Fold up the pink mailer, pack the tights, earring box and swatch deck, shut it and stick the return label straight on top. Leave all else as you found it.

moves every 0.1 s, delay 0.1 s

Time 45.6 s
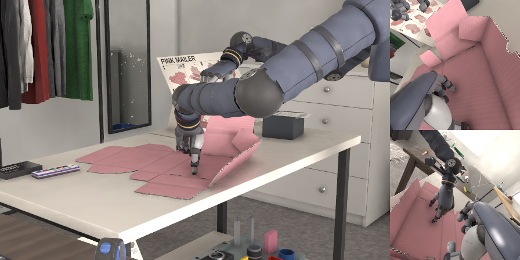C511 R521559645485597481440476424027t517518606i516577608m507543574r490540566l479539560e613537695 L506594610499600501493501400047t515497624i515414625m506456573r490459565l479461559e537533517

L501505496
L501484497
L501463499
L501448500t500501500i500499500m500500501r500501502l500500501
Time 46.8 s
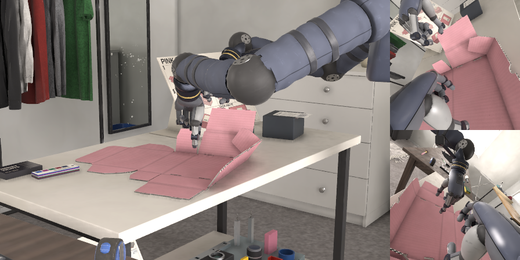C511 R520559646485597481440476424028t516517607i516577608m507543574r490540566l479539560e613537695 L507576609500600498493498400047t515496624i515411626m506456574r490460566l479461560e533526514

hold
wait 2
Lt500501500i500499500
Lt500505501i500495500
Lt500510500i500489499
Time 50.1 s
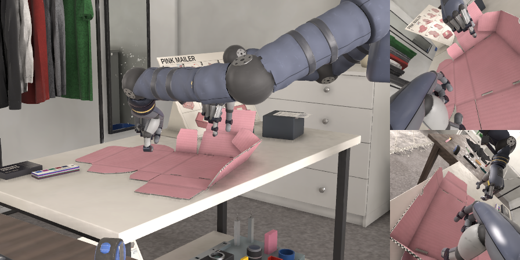C511 R524575636499600498448498415039t515509625i515583626m507543574r490540566l479539559e607539688 L479580597494599513483512402030t516484607i516421609m506456574r490460566l479461560e533527514

R496537491501511500500e503512489 L477507489507483504500t501493498i501507497m500500498r500499498l500500498
R497530495501506500500 L483506492505487503500t501505500i500496499m500500502r500500501l500500501
R499525499i500502500 L492503497503493501500t500505500
R502521501
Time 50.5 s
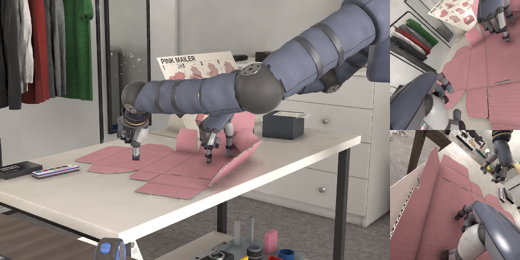C511 R522594631501600501431501427045t515505624i515588625m506543575r490540567l479539560e608545683 L469583592484596521509523403021t516478606i517427608m506456573r490460564l479461558e537530510

Ri499504501r500500499
Ri500505501 L497512501
Ri500506501 L497529501
R503521503i500507500 L498531501
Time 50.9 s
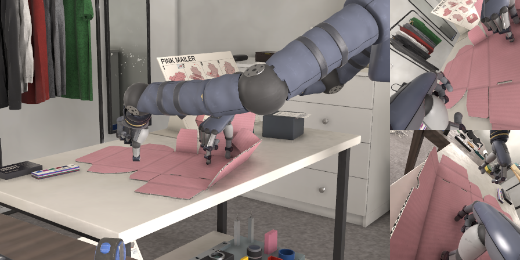C511 R522594630499600500431499427045t515504624i515585625m506543575r490540566l479539560e608545682 L469584592483596522511524404029t516483607i516423608m506456574r491460566l479461559e537531510

R503521503502501497500t500500501i500508500 L498517501
Ri500509499
Ri499510499 L497502500
Ri499511499
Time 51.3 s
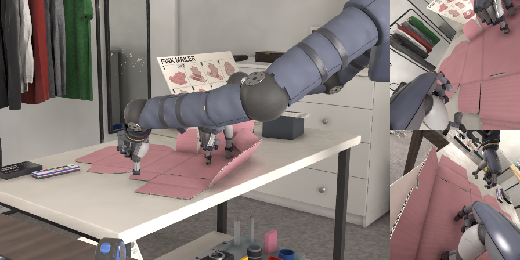C511 R522594630499600500431499428045t515504624i515585626m506543575r490540566l479539560e609545682 L469591592483596522511524404029t516483607i516423608m506456574r491460566l479461559e538534513

L497506501
Ri499512499 L497512502
Rt501499500i499513499 L498517502
L498518503
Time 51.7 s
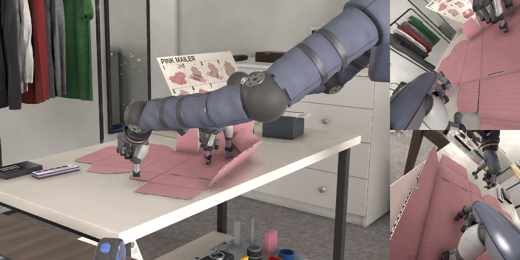C511 R522594631499600500431499428044t514505625i515586625m506543575r490540566l479539560e608545682 L469593592483596522511524404029t516483607i516423608m506456574r491460566l479461559e538535514

Ri499514499 L498514504
Ri500515498 L498507504
Rt502498500 L500504507
Ri500508499 L502504512
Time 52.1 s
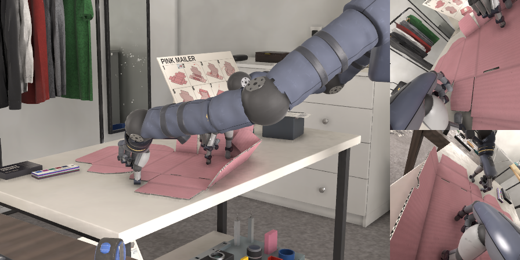C511 R522594631499600500431499428044t514506624i515586626m506543575r490540566l479539560e608545682 L469597593483596522511524404029t516483607i516423608m506456574r491460566l479461559e539537517

Ri500494501 L503504512t501500500
Rt501509501i500488502m500500499l500500499
R504520505t501521500i501477502m500500497r500500497l500500497 L502503509502501500500t503499500
Rt502533497i502465500l501500497 L501500508504501500500t504498500
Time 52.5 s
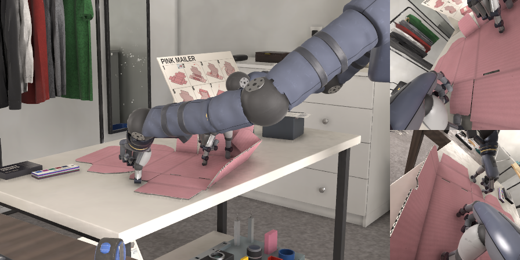C511 R521594630500600502431501428053t514502624i514598624m506543575r490540566l479539560e607545682 L470597594483596521511524403030t513485607i516423608m506456574r491460566l479461559e539537517

Rt503538496i503461499m500500497r500500497 L501498507506500500500e503502497
Rt503536495i504463497m500500497r500500497l501501498 L501497507507500500500t506497499
Rt502515498i504475497m500500497l501500498 L501496505508500500500
Rt499482503i501500500m500500504r500501503l500500502 L500495502508499500500t504498499
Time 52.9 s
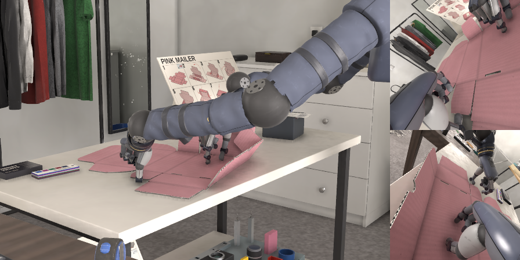C511 R521594630498600499431498428012t516534621i514578626m506543571r490540562l479539556e608546682 L470596596482594529510531405030t516484608i516423608m506456574r491460566l479461559e540538516

R507520506t498470504i500512500l500500502 L500494500507499500500t502498499
R507520506t499470502i501517500l500499502 L500494501506500501500
Rt499467502i501519500r499500502l500500502 L500495502505500501500t501499499
Rt498464501i501519500 L499495503505500500500
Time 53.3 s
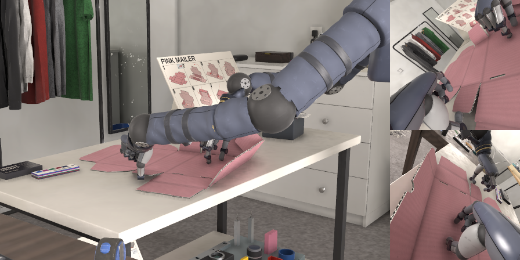C511 R521594630497600499431497428016t516529622i515578625m506543574r490541565l479539558e609546682 L470593596481591537510540409028t518483607i516423608m506456574r491460566l479461559e542540515

Rt498464499i501518499r500499501 L500493504t501500499
Rt499462498i500501500 L501493505502500500500t500500499
Rt500462496i500493501 L501492505t498501501
Rt500466494i499491501 L501491507
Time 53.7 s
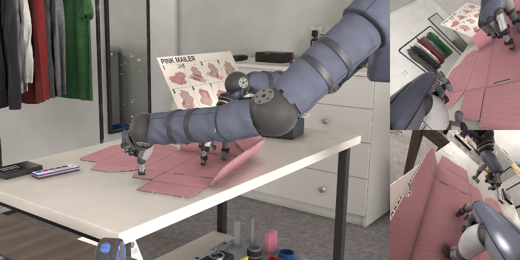C511 R520594629499600501431500428039t515516624i516598625m506543574r490540566l479539559e607545681 L471590597481588543510545411027t518482606i516423608m506456574r491460566l479461559e544541513

Rt500484496 L501489509
Rt500513503i500487502 L502489510t499501500
Rt501519504i500483502 L502490510
Rt500523504i500481502 L503490512500500499500
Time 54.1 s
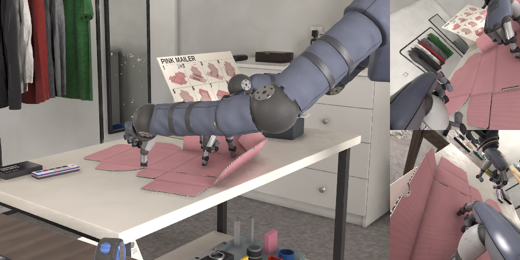C511 R522595630498600498431497428075t515482620i515602623m506543575r490540566l479539559e609546682 L472585600480588543510546412028t516483607i516423608m506456574r491460566l479461559e543540512

Rt500525503i500478502 L503492515
Rt500527501i500476502 L504495516
Rt501526501i501475502 L504500517499500500500e495497504
Rt500523501i501475502 L503507519498500500500
